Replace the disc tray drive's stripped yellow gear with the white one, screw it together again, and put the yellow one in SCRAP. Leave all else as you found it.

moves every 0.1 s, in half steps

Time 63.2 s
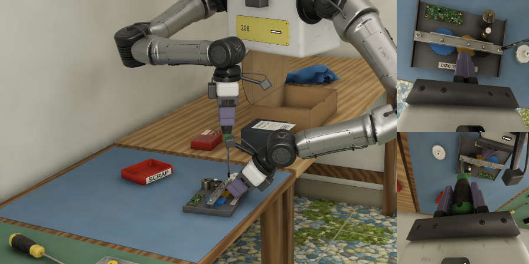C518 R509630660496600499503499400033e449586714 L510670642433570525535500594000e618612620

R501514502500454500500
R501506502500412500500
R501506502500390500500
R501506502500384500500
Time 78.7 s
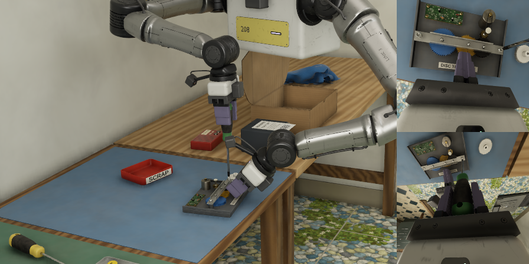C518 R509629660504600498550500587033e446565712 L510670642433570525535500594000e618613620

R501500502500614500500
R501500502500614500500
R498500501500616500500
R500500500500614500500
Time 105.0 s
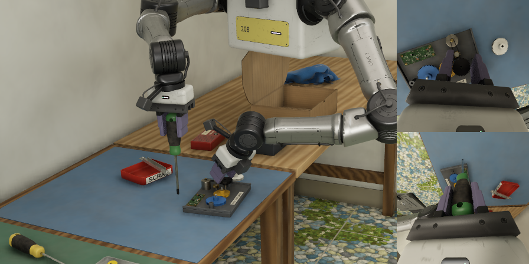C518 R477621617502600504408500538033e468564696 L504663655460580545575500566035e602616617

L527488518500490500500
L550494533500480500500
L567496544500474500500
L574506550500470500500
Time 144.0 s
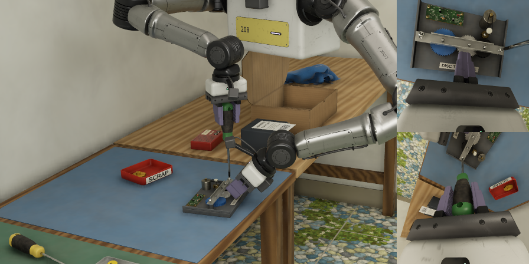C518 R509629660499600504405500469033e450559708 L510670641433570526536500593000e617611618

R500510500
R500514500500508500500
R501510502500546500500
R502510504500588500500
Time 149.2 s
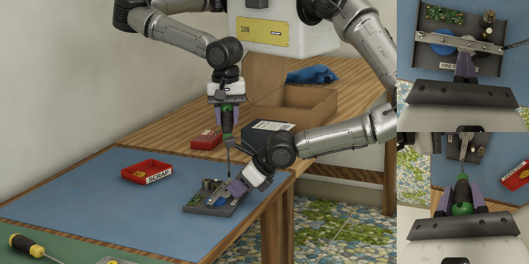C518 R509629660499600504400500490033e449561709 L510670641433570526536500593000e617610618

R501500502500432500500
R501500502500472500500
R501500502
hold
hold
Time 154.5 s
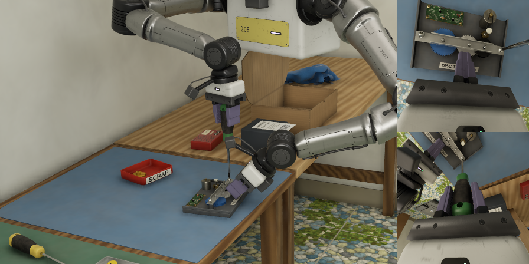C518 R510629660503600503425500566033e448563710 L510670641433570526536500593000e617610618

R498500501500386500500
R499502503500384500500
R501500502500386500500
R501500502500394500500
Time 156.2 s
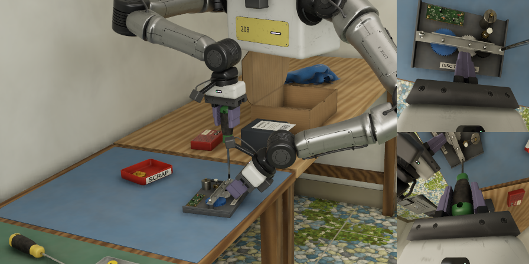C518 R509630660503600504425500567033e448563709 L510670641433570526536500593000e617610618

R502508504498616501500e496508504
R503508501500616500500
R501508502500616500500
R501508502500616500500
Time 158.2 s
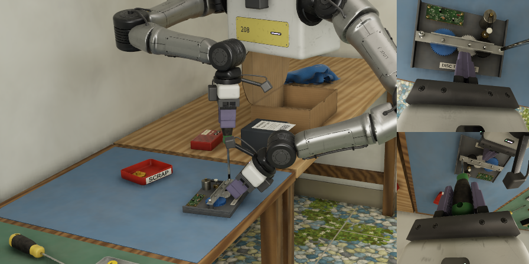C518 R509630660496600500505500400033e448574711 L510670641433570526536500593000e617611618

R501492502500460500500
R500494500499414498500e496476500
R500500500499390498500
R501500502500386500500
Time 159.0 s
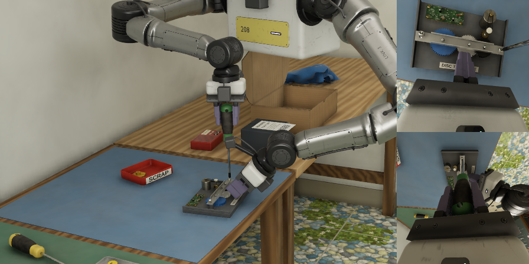C518 R510629659500600496600500492033e447568711 L510670641433570526536500593000e617610618

R501500502500386500500
R501500502500386500500
R501500502500386500500
R501500502500386500500
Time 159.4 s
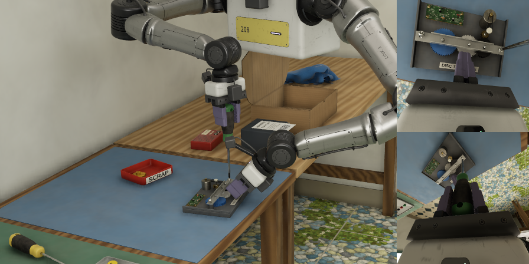C518 R510629659503600497573500568033e446566711 L510670641433570526536500593000e617610618

R502500504500384500500
R502500504500386500500
R501500502500386500500
R499500503500386500500
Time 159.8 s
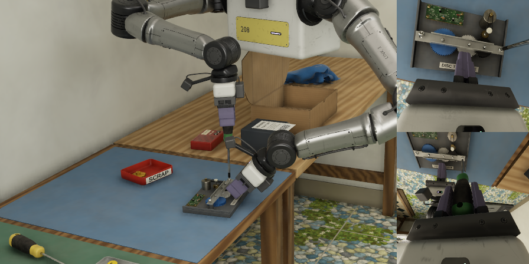C518 R510629660504600500499500600033e447565711 L510670641433570526536500593000e617610618

R500500504500384500500
R499500503500386500500
R499500503502386499500e504490496
R499500503502384499500
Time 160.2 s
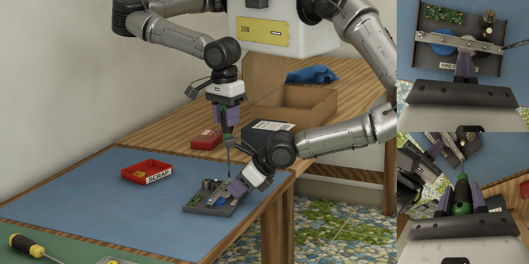C518 R510629660503600504425500566033e447564710 L510670641433570526536500593000e617610618

R498500501500386500500
R500502500500386500500
R501500502500386500500
R499500503500392500500
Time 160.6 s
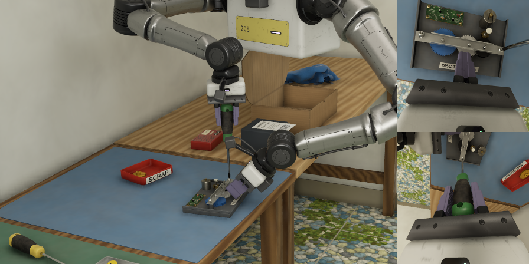C518 R509629660500600504401500490033e449563709 L510670641433570526536500593000e617610618

R498500501500432500500
R500500500500474500500
R501500502
hold
R501502502500500500500
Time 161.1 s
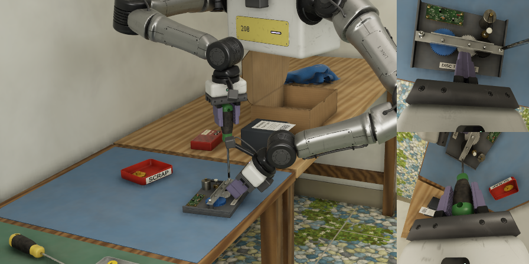C518 R509629660499600504405500470033e449562709 L510670641433570526536500593000e617610618

R501508502
R501514502500506500500
R502510504500546500500
R502508504500588500500
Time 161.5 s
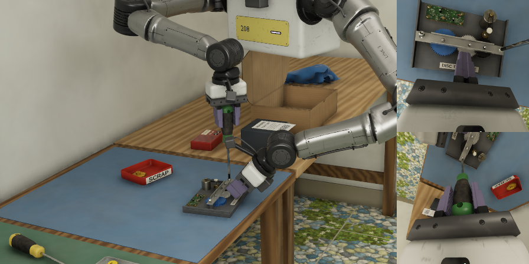C518 R509630660499600504402500482033e449563709 L510670641433570526536500593000e617610618

R502508504500610500500
R503506501500614500500e494504505
R503506501500616500500
R503506501500616500500
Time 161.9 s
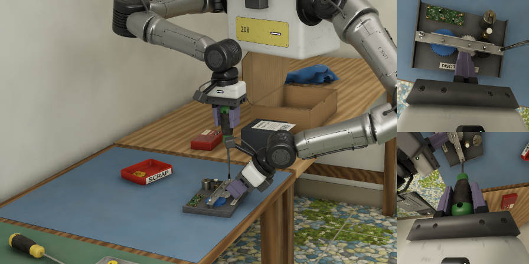C518 R510630660502600504419500558033e448564710 L510670641433570526536500593000e617611618

R502506504500616500500
R501506502500616500500
R501506502500616500500
R503506501500616500500
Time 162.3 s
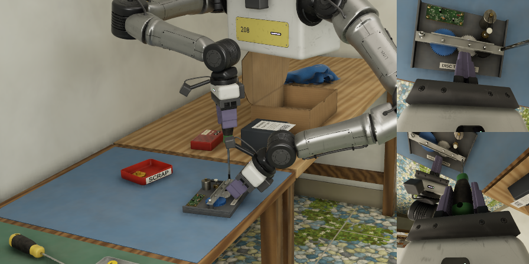C518 R510630660504600501489500599033e447566711 L510670641433570526536500593000e617611618

R501506502500616500500
R501506502500616500500
R500506500500614500500
R501506502500616500500
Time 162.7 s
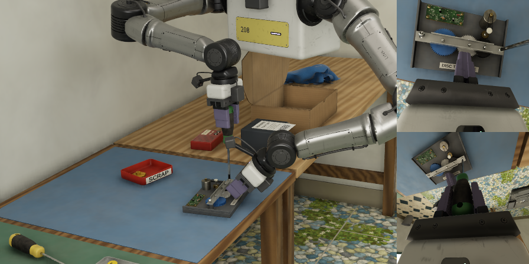C518 R510630659503600498566500575033e446568711 L510670641433570526536500593000e617611618

R501506502500616500500
R501506502500614500500
R500506500500616500500
R499506503500616500500
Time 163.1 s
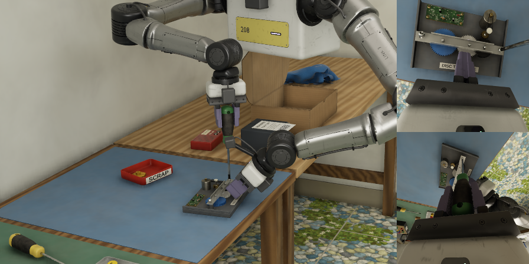C518 R510630659500600496600500502033e447570711 L510670641433570526536500593000e617611618

R499506503500616500500e501514502
R499506503500616500500
R501506502500614500500
R501506502500614500500
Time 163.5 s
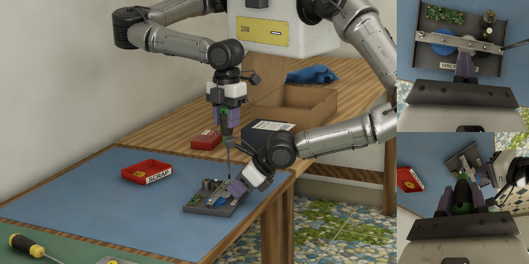C518 R509631659497600497569500428033e447573711 L510670641433570526536500593000e617610618

R499506503500616500500
R499506503500610500500
R502500504500570500500
R501492502500520500500
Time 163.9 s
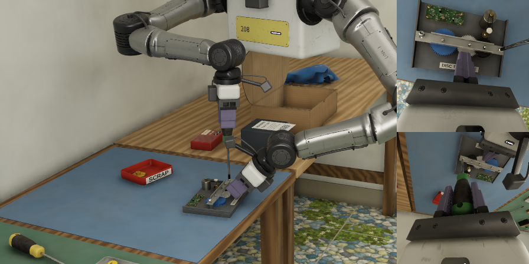C518 R509631660496600500505500400033e448577711 L510670641433570526536500593000e617610618

R501492502500458500500
R500494500500412500500
R500498500500392500500
R503500501500388500500e494476501
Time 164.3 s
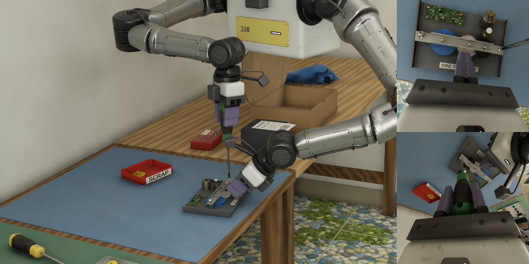C518 R509629659496600498553500415033e448574711 L510670641433570526536500593000e617610618

R503500501500386500500
R503500501500386500500
R501500502499386498500
R501500502499386498500
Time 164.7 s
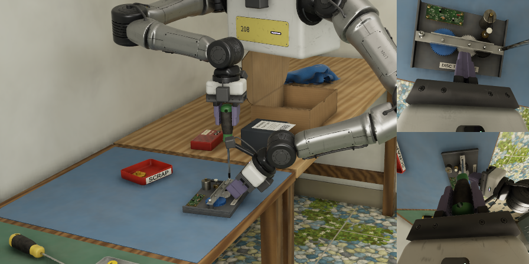C518 R510629659500600496598500482033e447570712 L510670641433570526536500593000e617610618

R501500502500386500500
R503500501500386500500
R501500502500386500500
R501500502500386500500
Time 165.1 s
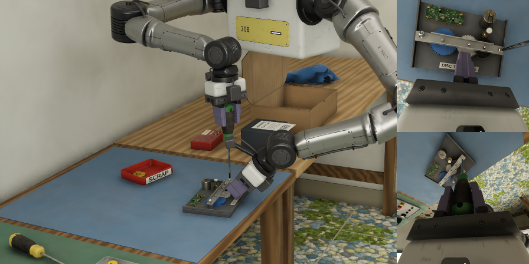C518 R510629659503600497579500561033e446568712 L510670641433570526536500593000e617610618

R502500504500386500500
R502500504500386500500
R502500504500386500500
R501500502500386500500
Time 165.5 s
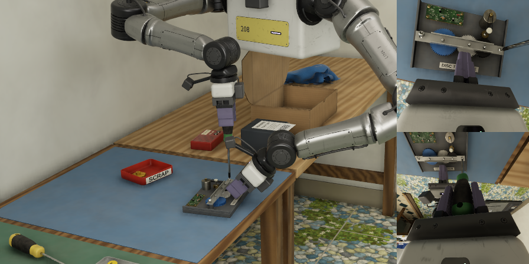C518 R510629660504600500509500600033e446567711 L510670641433570526536500593000e617610618

R499500503500386500500
R499500503500386500500
R499500503500386500500
R499500503500384500500
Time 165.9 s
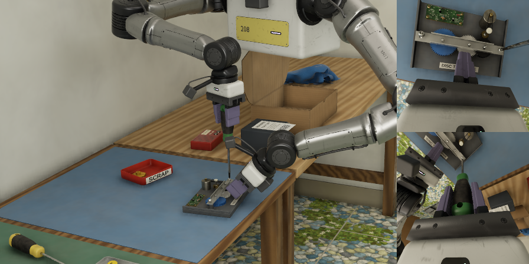C518 R510629660503600503433500574033e447565710 L510670641433570526536500593000e617610618

R499500503500384500500
R501500502500386500500
R500500500500386500500
R500500500500392500500e504488496
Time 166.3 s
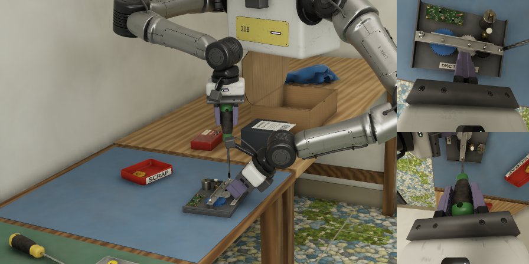C518 R509629660500600504400500500033e449564709 L510670641433570526536500593000e617610618

R501500502500432500500
R501500502500474500500
hold
hold
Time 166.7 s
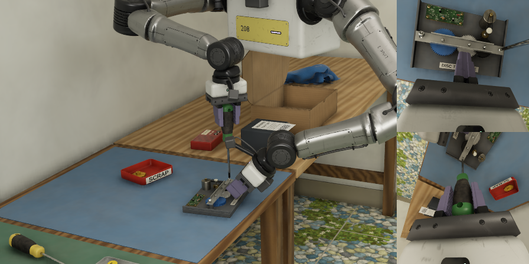C518 R509629660499600504405500469033e449563709 L510670641433570526536500593000e617610618

R499508503500500500500
R499514503500508500500
R501512502500546500500
R501508502500588500500
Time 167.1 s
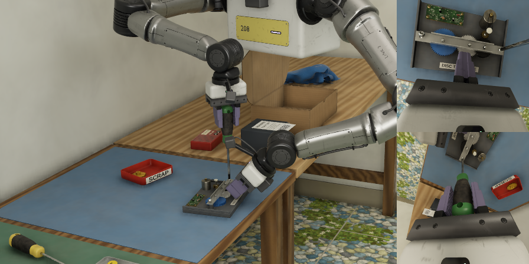C518 R509630660499600504402500482033e449564709 L510670641433570526536500593000e617610618

R501508502500610500500
R501506502500616500500
R501506502500616500500
R501506502500616500500e496508504
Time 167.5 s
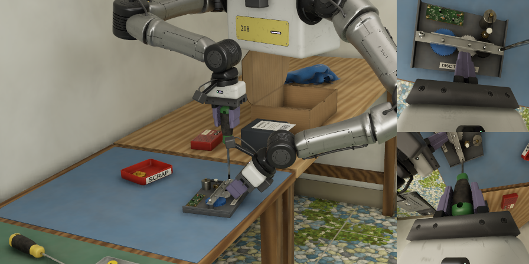C518 R509631660503600504419500559033e448566710 L510670641433570526536500593000e617610618

R501506502500616500500
R503506501500616500500
R503506501500616500500
R501506502500616500500
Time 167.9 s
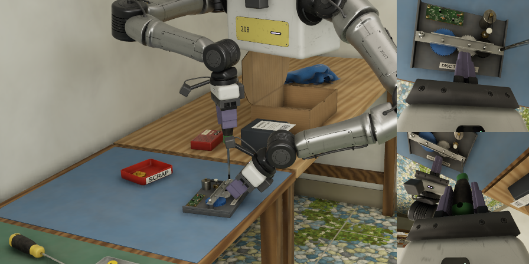C518 R510631660504600501489500599033e447567711 L510670641433570526536500593000e617610618

R501506502500616500500
R501506502500616500500
R501506502500614500500
R501506502500616500500
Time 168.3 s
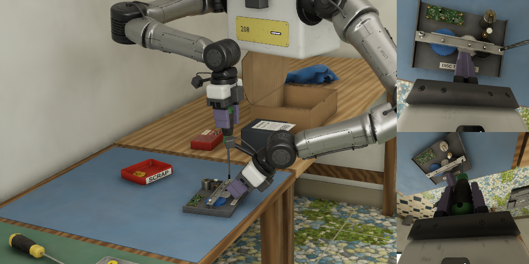C518 R510631660503600497566500575033e446570712 L510670641433570526536500593000e617610618

R501506502500616500500
R500506500500616500500e504510498
R500506500500614500500
R499506503500616500500
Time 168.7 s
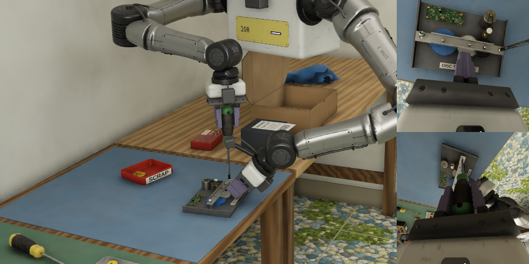C518 R509631659500600496600500502033e447572712 L510670641433570526536500593000e617610618

R499506503500616500500
R499506503500616500500
R501506502500616500500
R501506502500616500500
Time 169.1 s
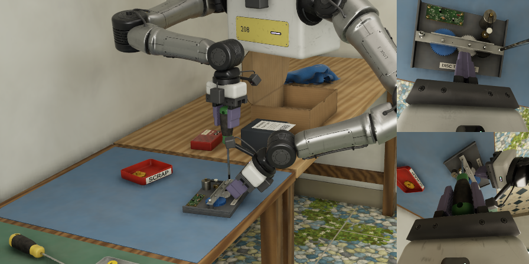C518 R509631659497600497569500428033e447576712 L510670641433570526536500593000e617610618

R499506503500616500500
R499506503500608500500
R501498502500570500500
R501492502500520500500
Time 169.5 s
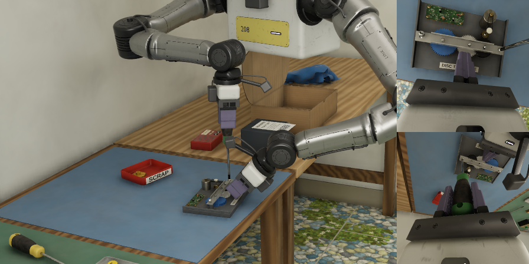C518 R509631660496600500506500400033e448580712 L510670641433570526536500593000e617610618

R501492502500460500500
R501496502500412500500
R501498502500390500500
R503500501500388500500
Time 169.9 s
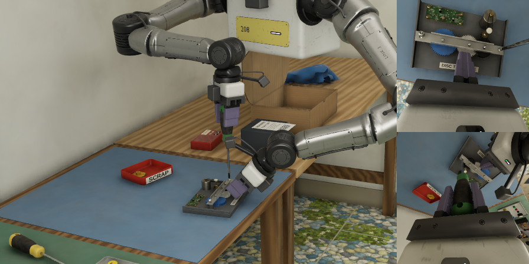C518 R509630660496600498553500415033e448577712 L510670641433570526536500593000e617610618

R502500499499386498500e492474502
R503500501499386498500
R501500502500386500500
R501500502500386500500
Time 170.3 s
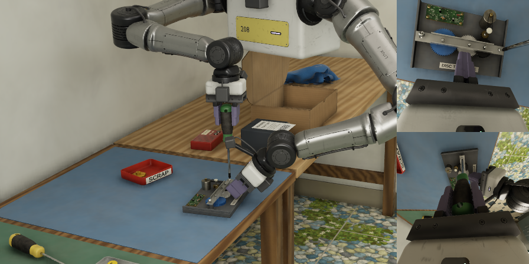C518 R509630659500600496598500482033e446572712 L510670641433570526536500593000e617610618

R501500502500386500500
R501500502500386500500
R501500502500386500500
R501500502500384500500
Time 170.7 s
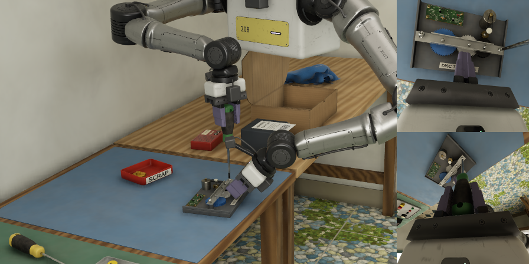C518 R510630660503600497580500560033e446570712 L510670641433570526536500593000e617610618

R501500502500384500500
R502500504500386500500
R502500504500386500500
R502500504500386500500
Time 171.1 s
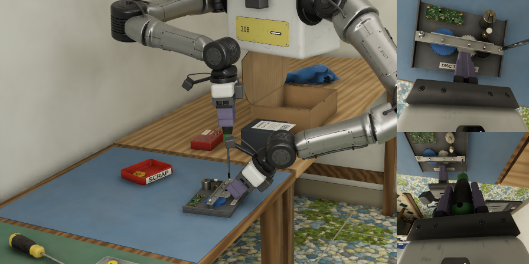C518 R510630660504600500509500600033e446568712 L510670641433570526536500593000e617610618

R501500502500386500500
R499500503500386500500
R499500503500386500500
R499500503500386500500
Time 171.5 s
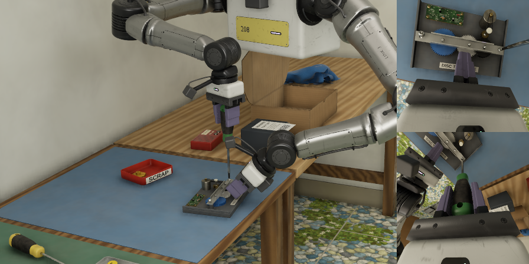C518 R510630660503600503432500574033e447566711 L510670641433570526536500593000e617610618

R498500501500386500500
R498500501500386500500
R499500503500386500500
R501500502500394500500
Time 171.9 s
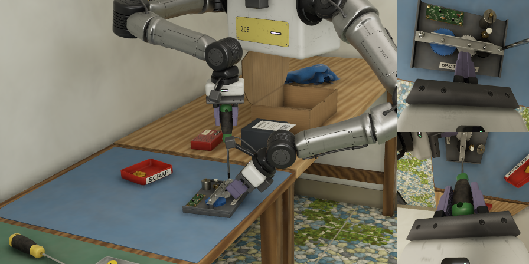C518 R509630660500600504400500500033e448565710 L510670641433570526536500593000e617610618

R501500502500432500500
R500500500500472500500
hold
R501500502
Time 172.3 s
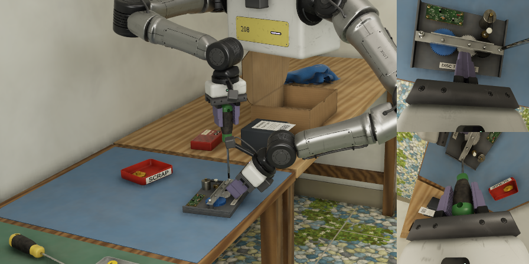C518 R509630660499600504405500469033e449564709 L510670641433570526536500593000e617610618

hold
hold
hold
R503500501
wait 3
R499500503
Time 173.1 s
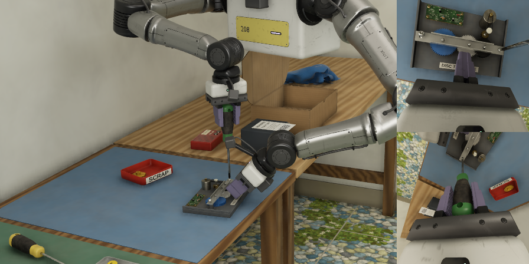C518 R509630660499600504405500469033e449564709 L510670641433570526536500593000e617610618

R499502503
R499508503
R499514503500506500500
R502510504500542500500
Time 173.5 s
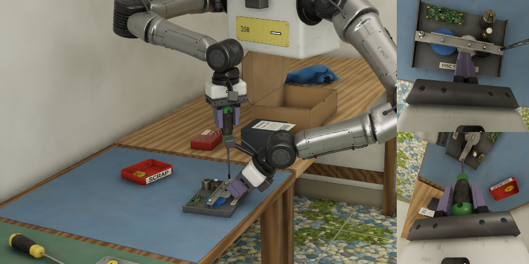C518 R509630660499600504404500471033e449565709 L510670641433570526536500593000e617610618

R502508504500582500500
R504508503500602500500
R503506501500606500500e496506504
R503506501500606500500
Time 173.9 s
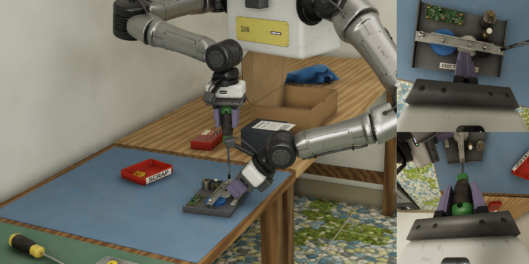C518 R510631660501600504406500535033e448566710 L510670641433570526536500593000e617610618

R503506501500608500500
R503506501500608500500
R501506502500608500500
R501506502499606498500
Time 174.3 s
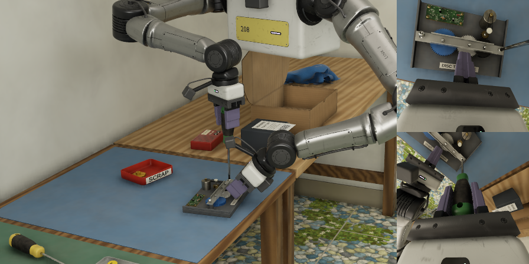C518 R510631660503600502457500591033e447568711 L510670641433570526536500593000e617610618

R501506502499600498500
R501506502500566500500
hold
hold
